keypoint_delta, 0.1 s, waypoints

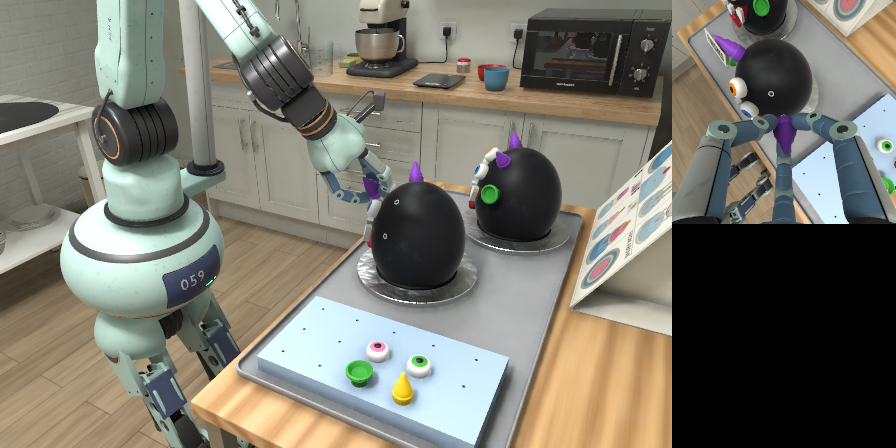R 47 339 761, 52 80 30, -6 38 -92, 20, tips 0 -17 145, 16 9 145, -16 9 146. Base. Camera 561, -2 47 88, 100 4 0

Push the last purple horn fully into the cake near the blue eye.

R495506516510493494513485520t500522487i470484478m531482477 B500500500
